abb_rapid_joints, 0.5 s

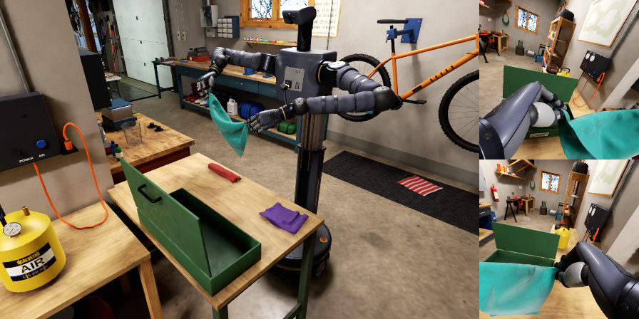R joints 111 72 -105 128 55 -50 90, 532 -211 542, 28 43 -86, 96 -19 22, 0, tips 13 42 124, 22 48 125, 2 48 126, -13 47 122, -27 49 110. L joints 79 64 -90 119 28 -22 119, 561 116 489, 20 -83 -53, -98 -14 -15, 0, tips 15 -46 124, 23 -54 127, 3 -45 124, -12 -47 122, -28 -49 109. Torso joints 934. Base. Camera 1371 953 926, -59 -66 -46, -74 68 -2
T_ROB_R: MoveAbsJ [111.5,72.1,-104.9,128.3,55.0,-49.9,89.6], vmax, fine, tool0;
T_ROB_R: g_MoveTo 0.0;
T_ROB_R: Set_thumb [13.4,41.8,124.4];
T_ROB_R: Set_index [22.3,48.3,125.0];
T_ROB_R: Set_middle [1.8,48.5,125.9];
T_ROB_R: Set_ring [-12.8,47.0,121.9];
T_ROB_R: Set_little [-27.4,48.7,109.7];
T_ROB_L: MoveAbsJ [78.7,63.9,-90.2,118.9,28.2,-21.6,118.8], vmax, fine, tool0;
T_ROB_L: g_MoveTo 0.0;
T_ROB_L: Set_thumb [15.4,-45.8,123.7];
T_ROB_L: Set_index [23.2,-54.2,126.8];
T_ROB_L: Set_middle [2.9,-45.3,124.2];
T_ROB_L: Set_ring [-12.3,-46.6,121.9];
T_ROB_L: Set_little [-27.6,-48.9,109.1];
Set_torso [934.5];
Set_base [0.0,0.0,0.0];

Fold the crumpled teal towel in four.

T_ROB_R: MoveAbsJ [109.6,72.6,-105.7,128.0,53.6,-47.2,90.5], vmax, fine, tool0;
T_ROB_R: Set_thumb [19.1,73.2,108.6];
T_ROB_R: Set_index [18.4,30.7,116.7];
T_ROB_R: Set_middle [4.7,38.1,120.2];
T_ROB_L: MoveAbsJ [85.3,63.3,-94.3,120.0,32.8,-25.6,115.3], vmax, fine, tool0;
T_ROB_L: Set_thumb [19.2,-73.3,108.4];
T_ROB_L: Set_index [18.7,-31.1,116.2];
T_ROB_L: Set_middle [4.7,-39.0,121.1];
T_ROB_L: Set_ring [-12.3,-47.4,121.9];
T_ROB_L: Set_little [-27.6,-48.9,109.0];
Set_torso [933.5];
